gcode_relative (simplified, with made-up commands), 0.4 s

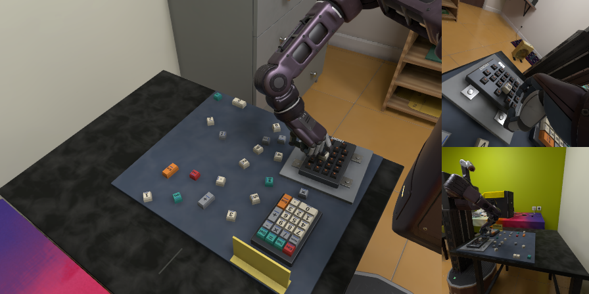R 320 -183 72, 3 1 -100, -100 -9 -3, 19, tips 14 20 91, 13 65 95, 5 37 62, -8 34 55, -18 33 50. Base. Camera 151 353 665, 43 -54 -72, -82 -56 -6

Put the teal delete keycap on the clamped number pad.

G91 G1 X30.2 Y57.7 Z-21.2 A-0.3 B1.2 C13.2 S15.7
M100 (index) 0.8 -2.4 -1.8
